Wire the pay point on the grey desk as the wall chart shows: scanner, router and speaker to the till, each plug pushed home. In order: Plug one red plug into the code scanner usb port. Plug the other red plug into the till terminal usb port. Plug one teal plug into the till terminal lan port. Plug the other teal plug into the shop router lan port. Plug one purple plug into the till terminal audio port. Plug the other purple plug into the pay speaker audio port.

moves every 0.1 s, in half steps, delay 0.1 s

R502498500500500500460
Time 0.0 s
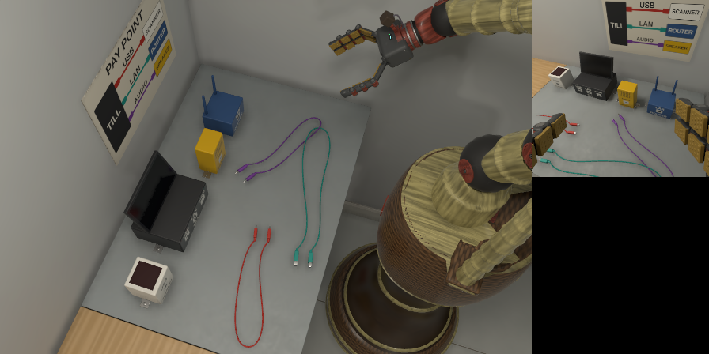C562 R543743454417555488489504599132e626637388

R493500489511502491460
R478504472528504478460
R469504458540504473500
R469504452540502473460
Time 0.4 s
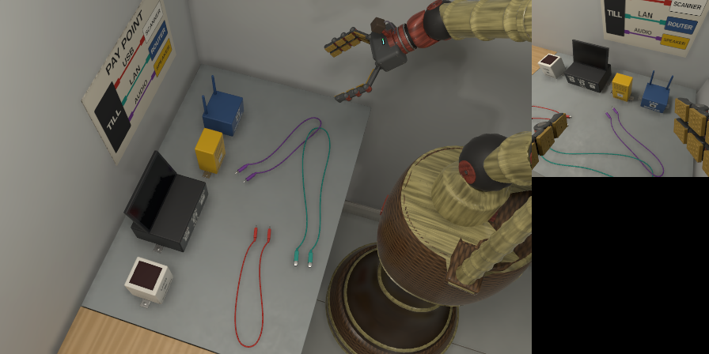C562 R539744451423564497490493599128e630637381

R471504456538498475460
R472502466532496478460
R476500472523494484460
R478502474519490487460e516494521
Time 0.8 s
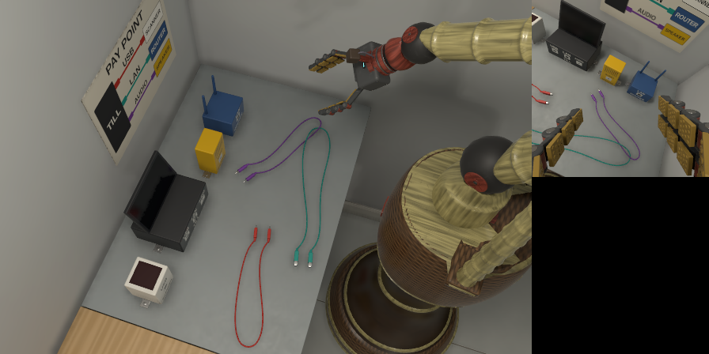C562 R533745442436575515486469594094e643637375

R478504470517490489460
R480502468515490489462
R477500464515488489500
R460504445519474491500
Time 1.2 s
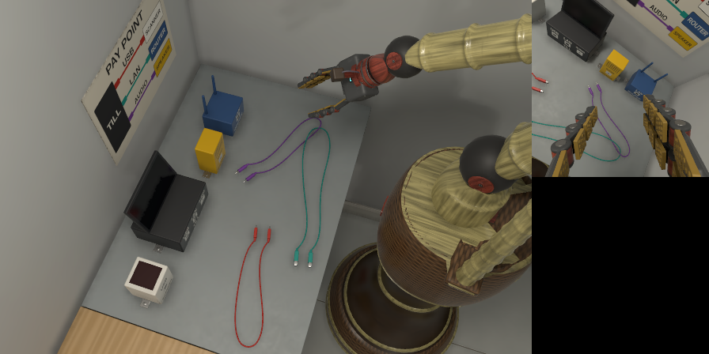C562 R528747436442579520475459588057e645634381

R441510423521460492500
R434512413521454494500
R432512411518450495500
R432512411518448497500
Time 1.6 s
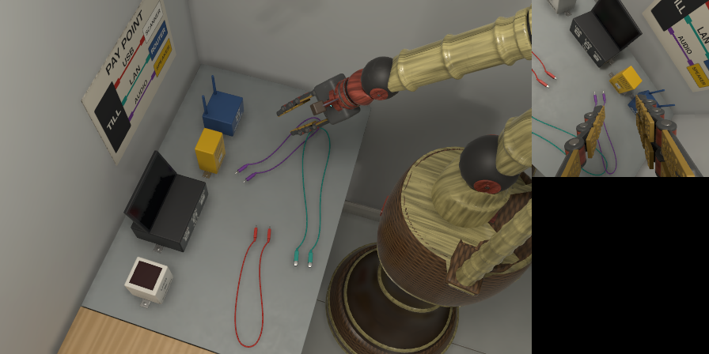C562 R515750421441579517450449570042e638632388

R434514411518450495500
R436514415515452485500
R440514421510456471500
R449514434505462456500
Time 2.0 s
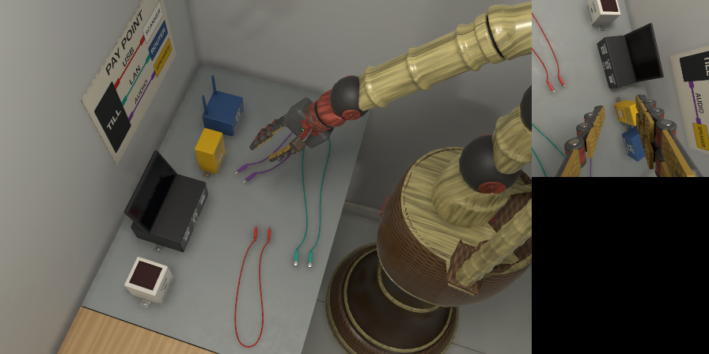C562 R501753404445583506425447540042e624631392

R460512447502470446500
R467510459498476442500
R472510468496480440500
R476508472494482439500
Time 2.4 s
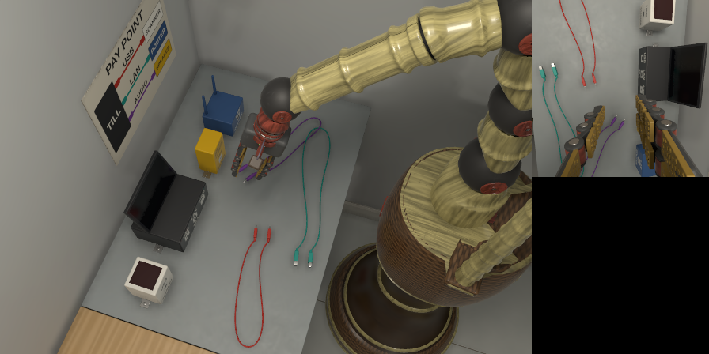C562 R491756393481598500404481522042e599634393

R476506474494484439500
R477508480494486439500
R479508482492488439500
R481508489492490443500
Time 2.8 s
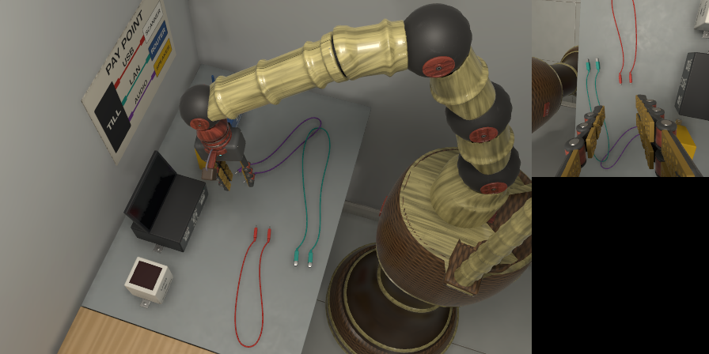C562 R485758388525597498404526511042e568645391

R482506497494492449500
R494504502496496468500
hold
R510492501
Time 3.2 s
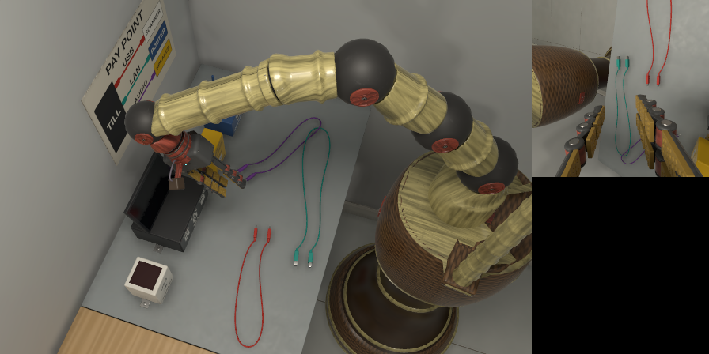C562 R480760387553585497415553506042e545663391

hold
R502496500498500500500
hold
R500502502
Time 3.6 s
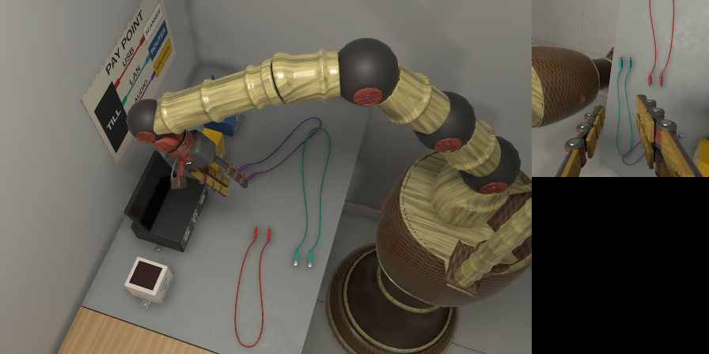C562 R482759386553585496415553506042e545663391

R504504502e488522499
R506510502e488530499
R506520500e488540501
R504528500e488546499
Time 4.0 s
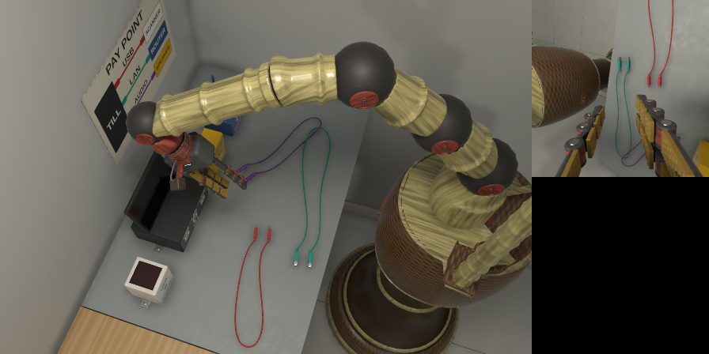C562 R481762387553585496415553506042e544666391

R504538500e488556499
R502544502e488562499
R504550502e486564499
R504556502e486564499
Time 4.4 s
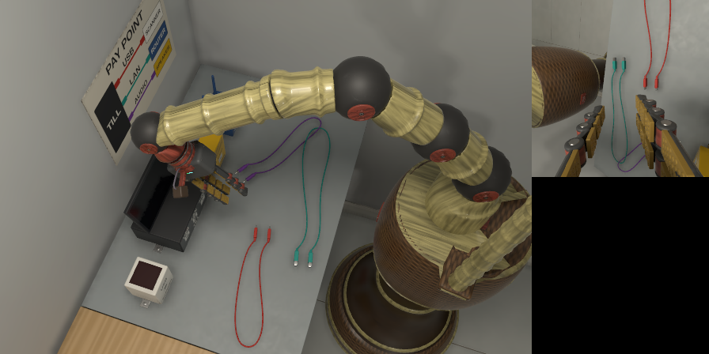C562 R481771386553585496415553506042e544675391

R504552500e486562499
R504544500e488560499
R504542500e488558499
R504544502e488558499
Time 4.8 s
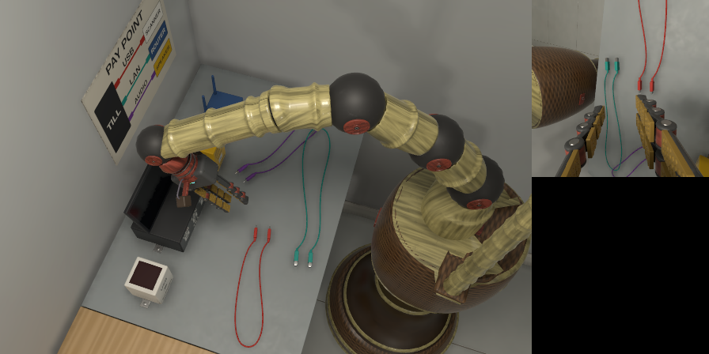C562 R481783386553585496415553506042e544685391

R504544502e488558499
R504542502e488558499
R504542500e488556499
R504538500e488554499
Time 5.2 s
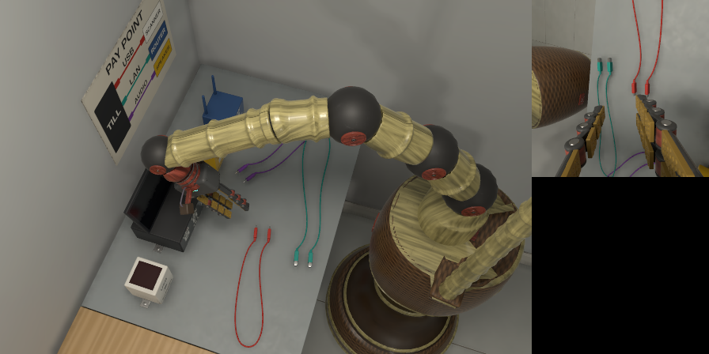C562 R481793387553585496415553506042e544695391

R504536500e488552499
R502534500e490552499
R502538502e488554499
R504540502e488554499
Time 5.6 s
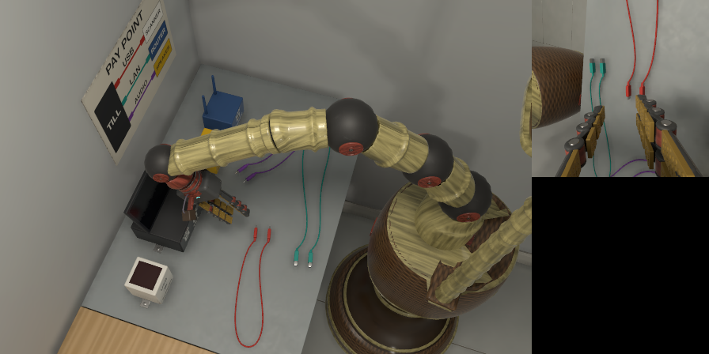C562 R481801386553585496415553506042e544704391

R504538500e490552499
R504536500e490552499
R504536500e490554499
R504542502e488556499
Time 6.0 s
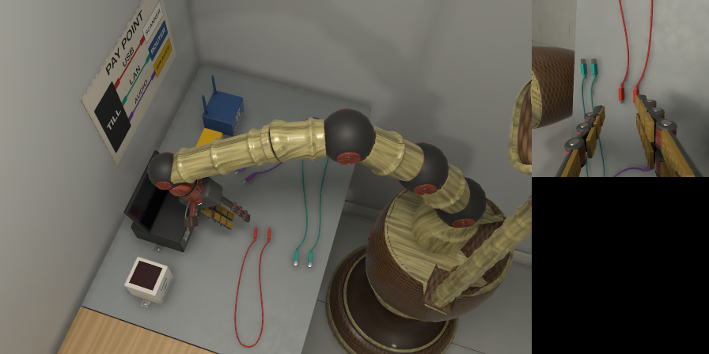C562 R481811386553585496415553506042e544713391

R502540502e488554499
R502538502e488552499
R502536500e490552499
R504538500e490554499
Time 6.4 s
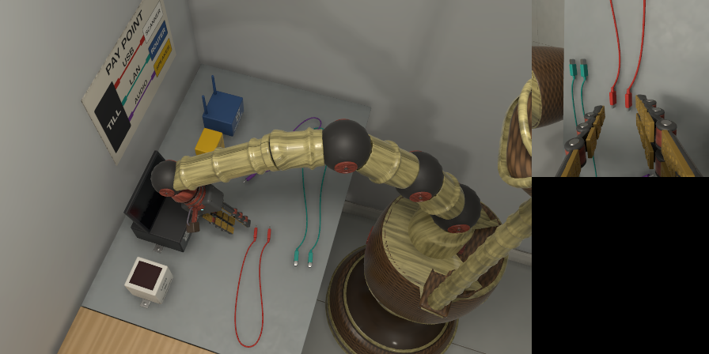C562 R481820387553585496415553506042e544723391

R504538500e490554499
R504532500e492552499
R502524500e492546499
R502516502e490534499
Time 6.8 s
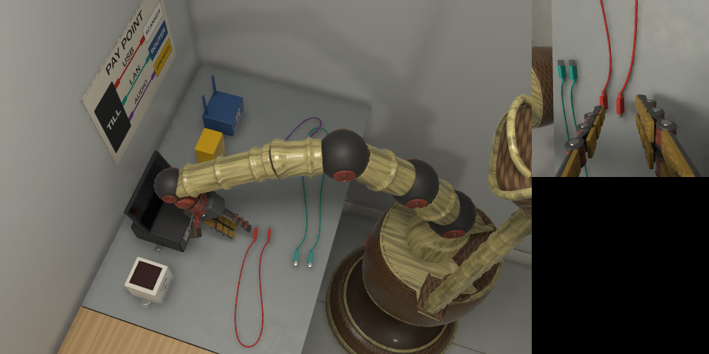C562 R481828386553585496416553506042e544732391

R502506502e490522499
hold
R504498500
hold
hold
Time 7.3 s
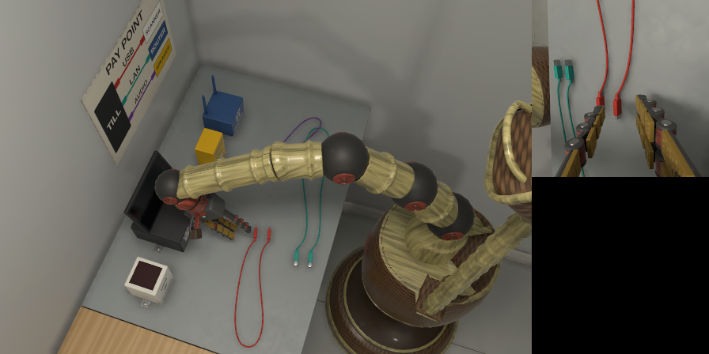C562 R481830387553585496415553506042e544735391

hold
R510508503500500500475
R518516503
R520520503
R518516503
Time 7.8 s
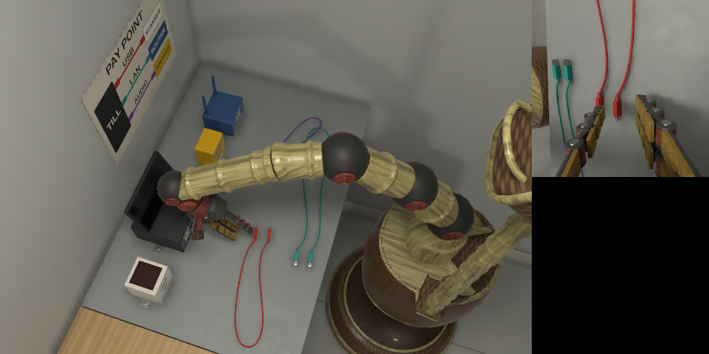C562 R483832387553585496416553506042e545735391

R518518501
R518518501
R514514501
R512510501
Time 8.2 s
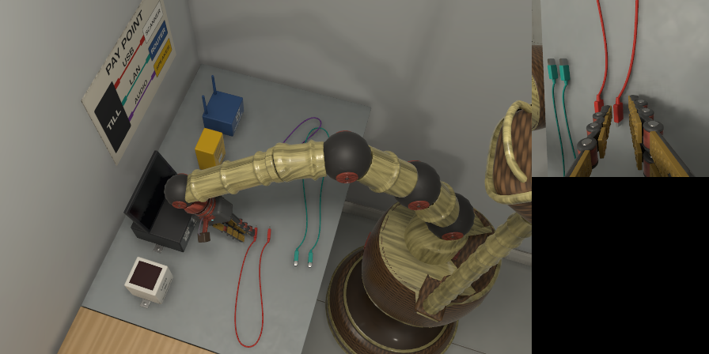C562 R486837387553585496416553506019e546734391

R510508501
R508508501
R508506501
R508506501
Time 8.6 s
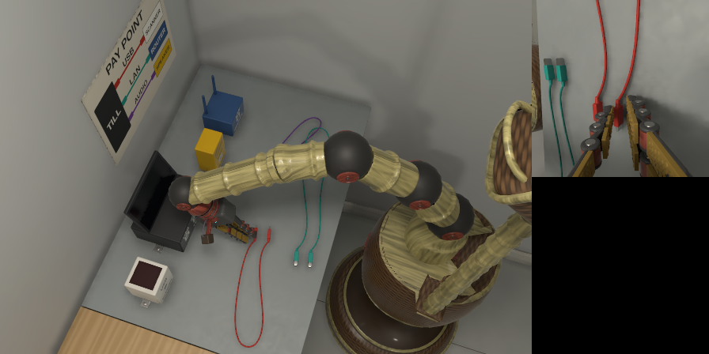C562 R488839387553585496415553506017e546734391

R508502501
R504498500
hold
hold
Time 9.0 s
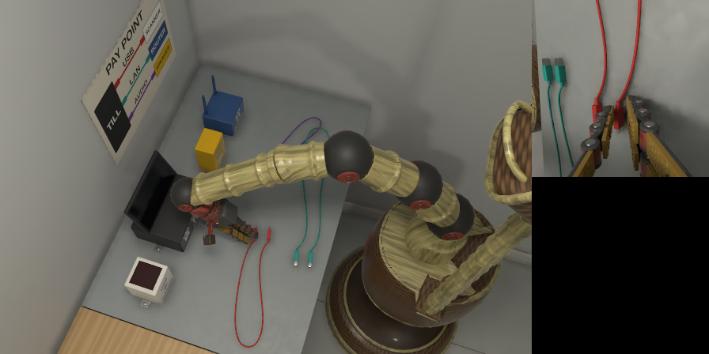C562 R489840387553585496416553506017e546734391

hold
hold
R504496502
R506494502
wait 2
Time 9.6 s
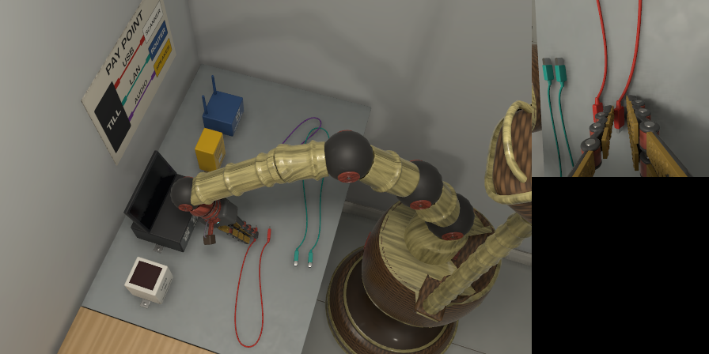C562 R489840387553585496415553506017e547733391

hold
R504500500
R506502500
hold
hold
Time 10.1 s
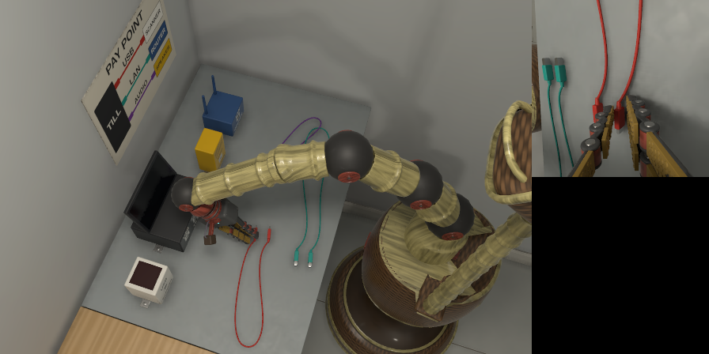C562 R489841387553585496416553506017e547733391

hold
R504500500
R506502500
hold
hold
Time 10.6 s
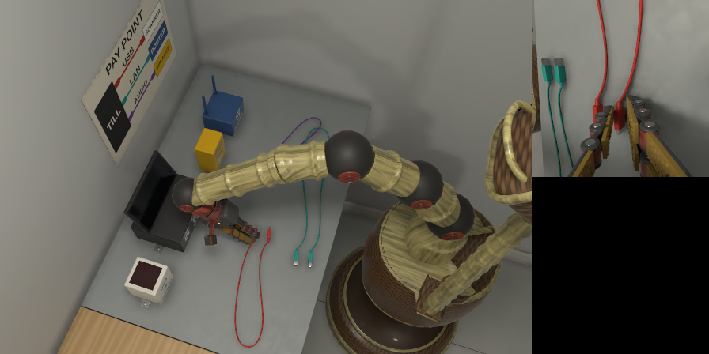C562 R490841387553585496416553506017e547733391

hold
hold
R504500500500500502500
R504500504501500510500
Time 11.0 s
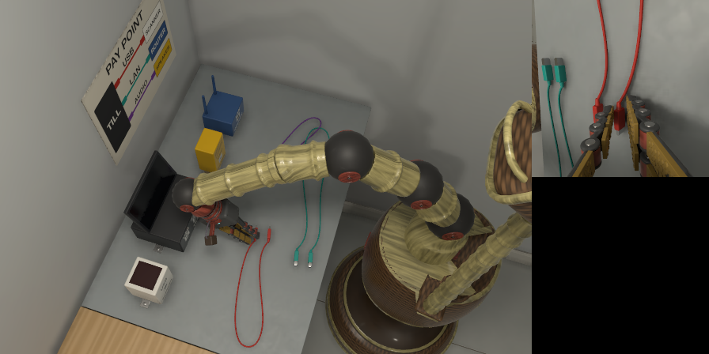C562 R490841387553585496416553506017e547733391

R503500508501500518500
R507500509501500516500
R514502505501500510500
R514504503501500508500
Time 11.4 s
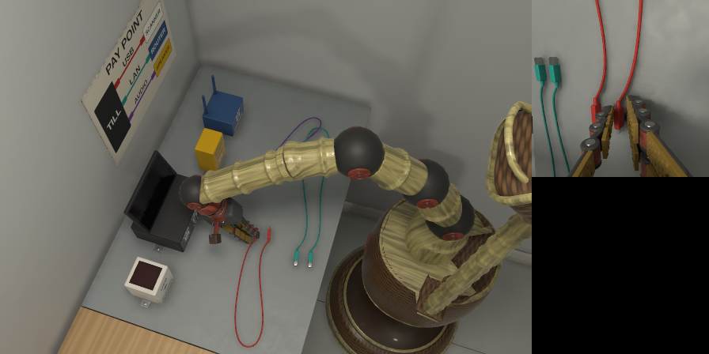C562 R490841388545589497411546506017e552729392

R516504501501500510500
R516504501501500514500
R514502501501500520500
R514500501502500526500
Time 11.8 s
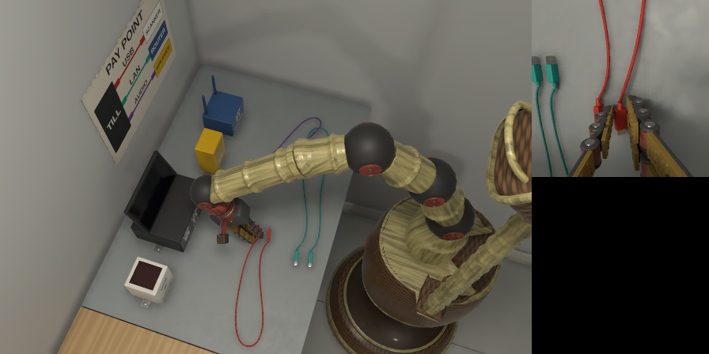C562 R493841388539592497408539506018e557725391

R516500501502500532500
R516500499501500534500
R514502501501500534500
R510502501502500530500
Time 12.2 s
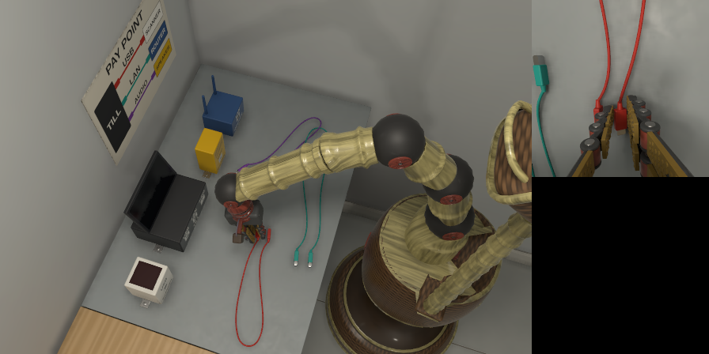C562 R495842388518598499402518507018e571716391

R508502501502500524500
R504502500501500512500
hold
hold
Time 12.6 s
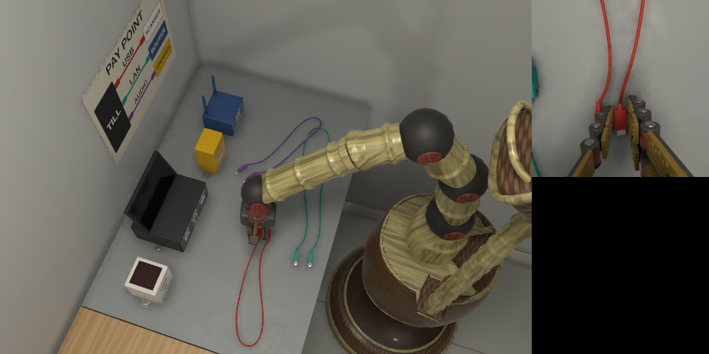C562 R496842387500600500400500506018e582712391

hold
hold
R504494500500500500497
hold
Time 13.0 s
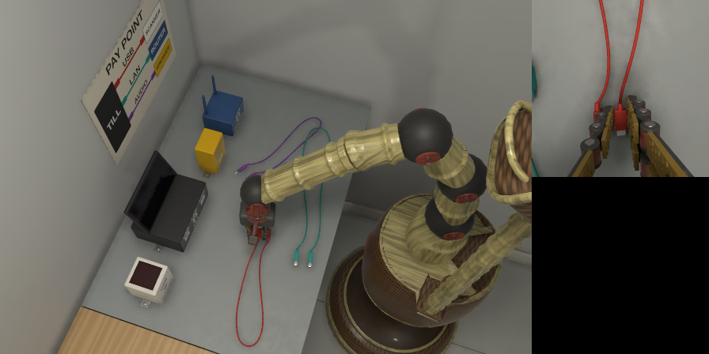C562 R496843387500600500400500507018e581712391

hold
R504498502
hold
hold
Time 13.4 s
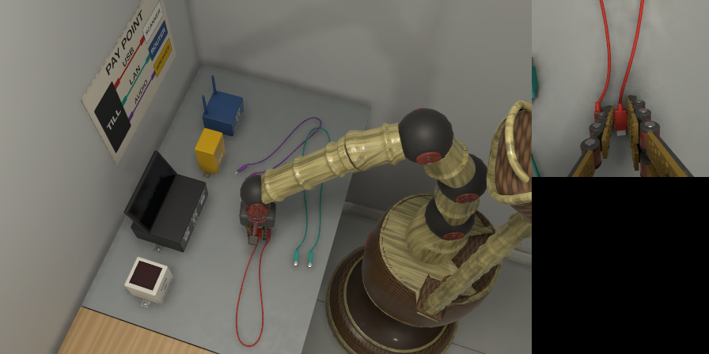C562 R496842387500600500400500506017e581712391

R502496500
R502498500
R502500500
R502504502
R502506502
hold
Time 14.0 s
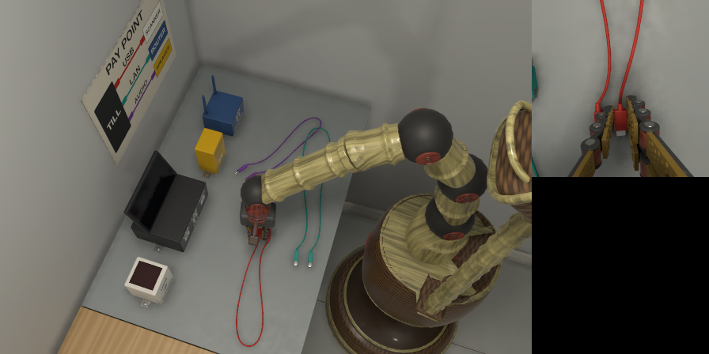C562 R496843388500600500400500506017e581712391

R502502500
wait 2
R502502500500500500492
R502502500500500502492
R502502500500500502492
hold
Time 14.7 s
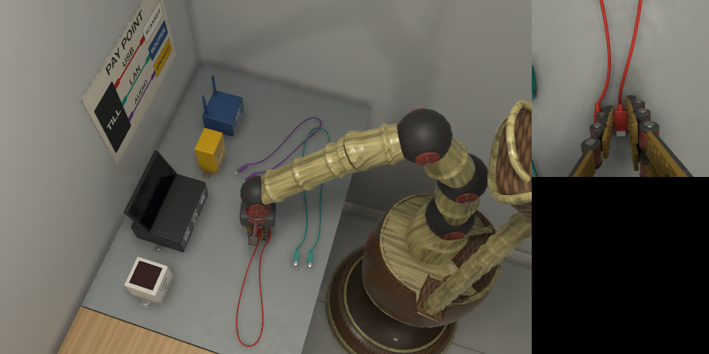C562 R496843388500600501400500507017e581712391

hold
hold
hold
hold
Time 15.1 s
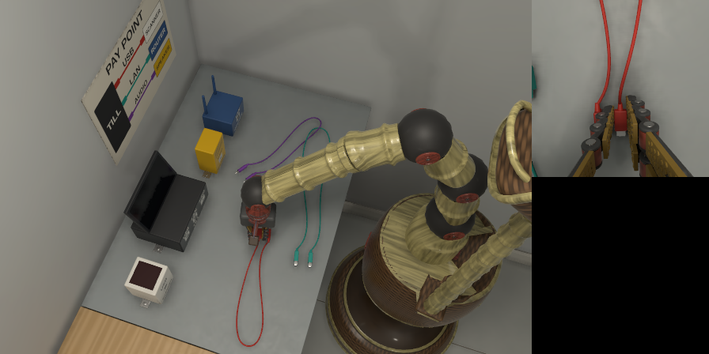C562 R496843388500600501400500507016e581712391

R502496500
R500476498499498510500
R498454496498494522500
R495438492499488538500
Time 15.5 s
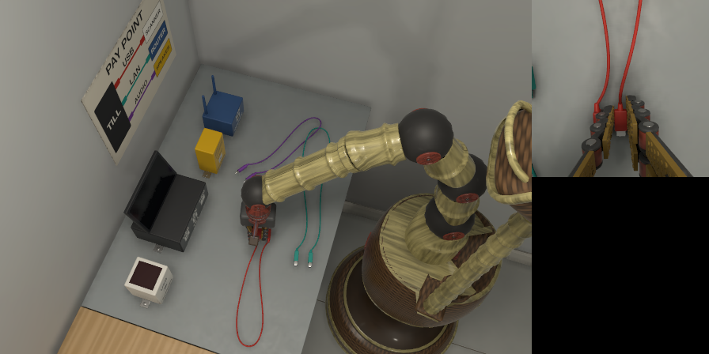C562 R495842387498600500400498506016e583711391

R491440487500484550500
R484442479502480554500
R478442472504476554500
R469444464508470551500
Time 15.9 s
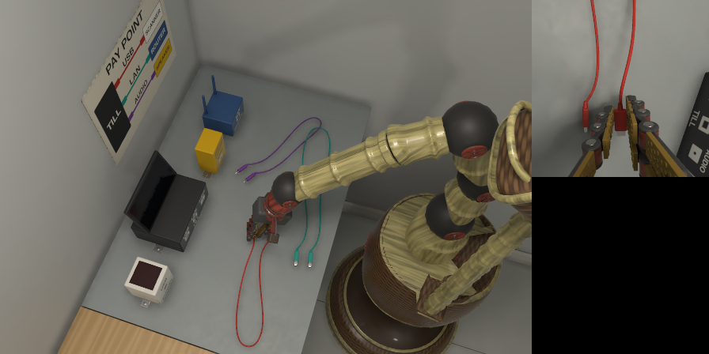C562 R493830384465594499406465495016e603706391

R461446453511464545500
R450450438518456531500
R443458428525452518500
R438470423527450512500
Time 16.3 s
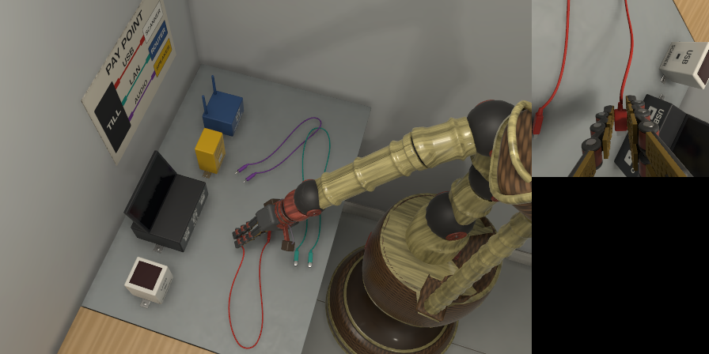C562 R484819374439579493427440468016e612705390

R438484421529450508500
R436496423530450506500
R435506427530452500500
R440518437529456486500
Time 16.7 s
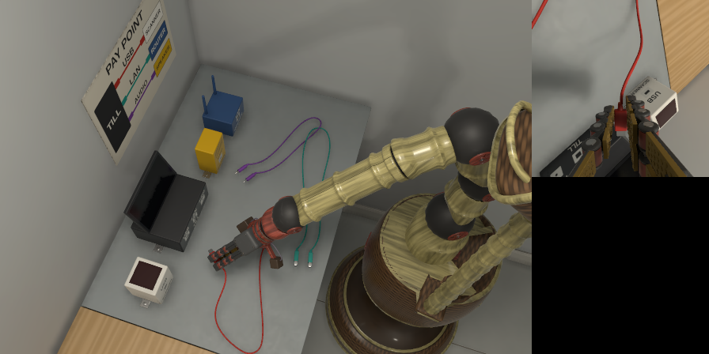C562 R470816358438578487449448432016e600707387

R448526448528462470500
R455530461525468458500
R462532471522474453500
R469534482520480451500
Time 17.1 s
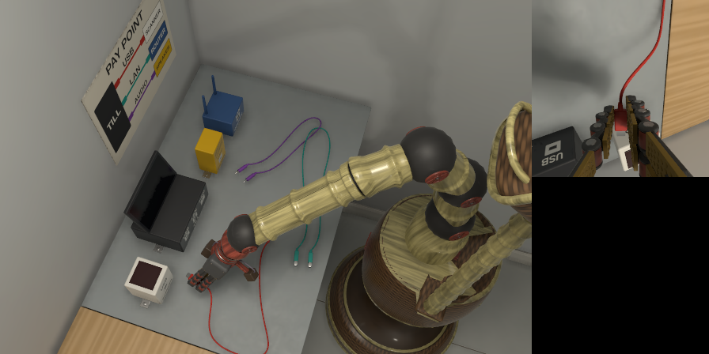C562 R458822346459591489464473411016e578714379

R475536488518484451500
R480534495513488459500
R486530499508492473500
R492522503505498488500
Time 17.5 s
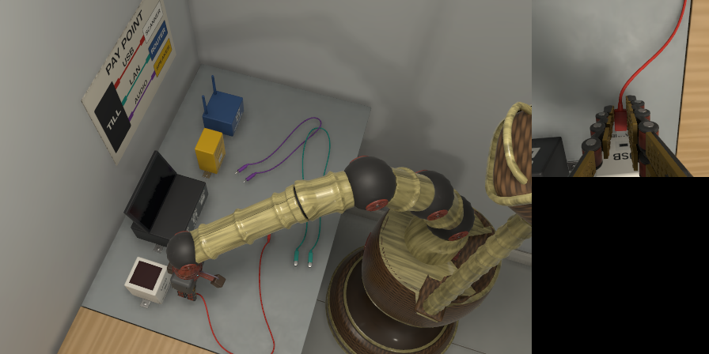C562 R451830343494600498471497404016e553730372

R496514504502500498500
R498504502
R500500502
hold
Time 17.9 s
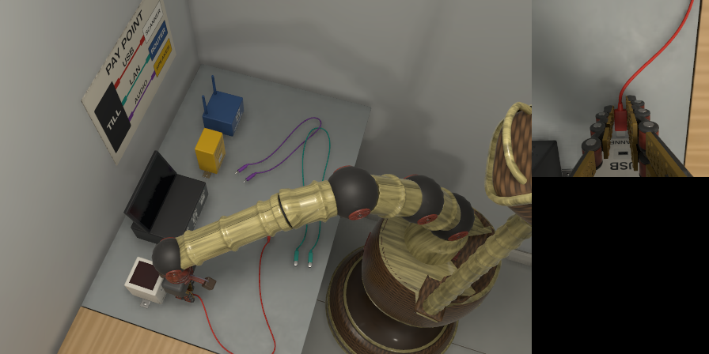C562 R450834343500600500473500404016e548735371

hold
R496496504
R488496505
R484498505
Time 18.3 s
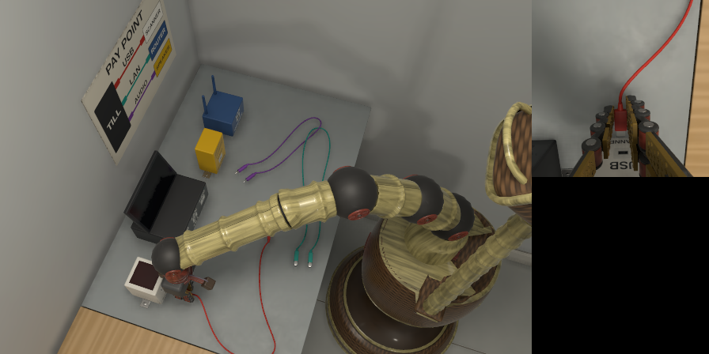C562 R449834343500600500472500404016e547735371

R484498505
R484498505
R486496505498500500500
R488496505
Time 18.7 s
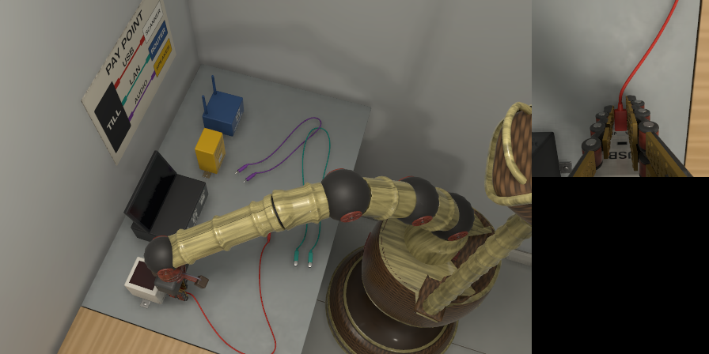C562 R445834344500600500472500404016e544739371

R492496505
R492494503
R494496504
R494496504
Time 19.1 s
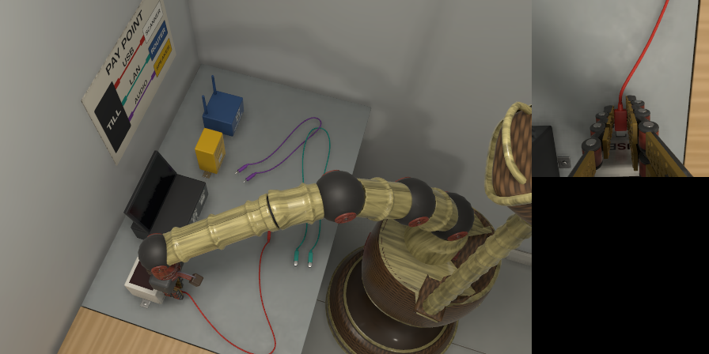C562 R442834345500600499472500404016e542741371

R494496506
hold
hold
hold
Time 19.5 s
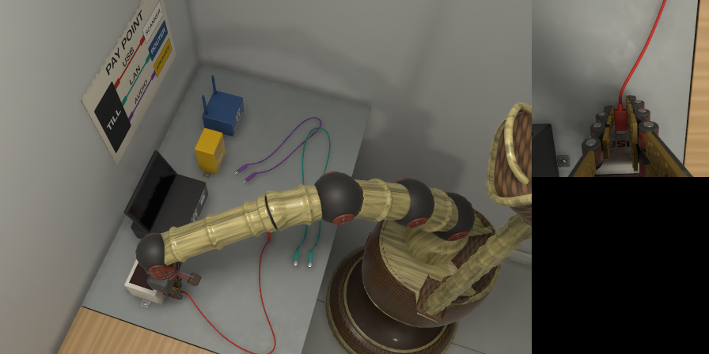C562 R441834345501600499472500404016e540742371

R494496504
R490496505
R485496507
R485498507
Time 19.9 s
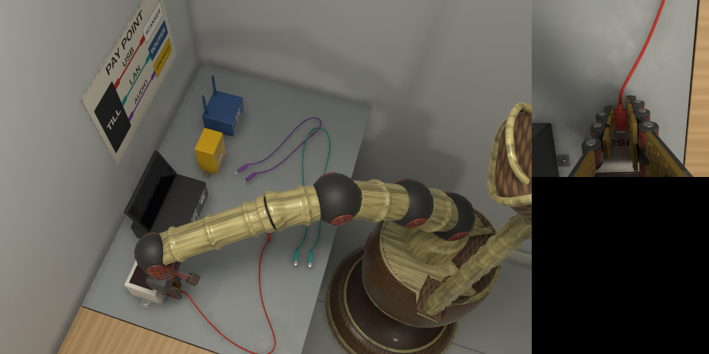C562 R441834345502600499472500404016e540743371

R490496505
R494496504
R498496502
R504496500
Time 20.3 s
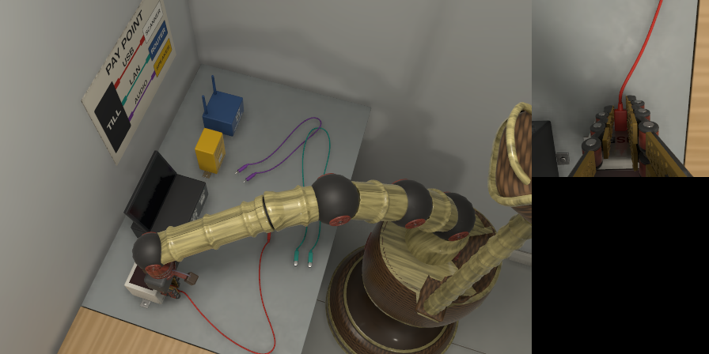C562 R440834345502600499472500404016e539744371

hold
R504496500
hold
hold
R504496502500502500526
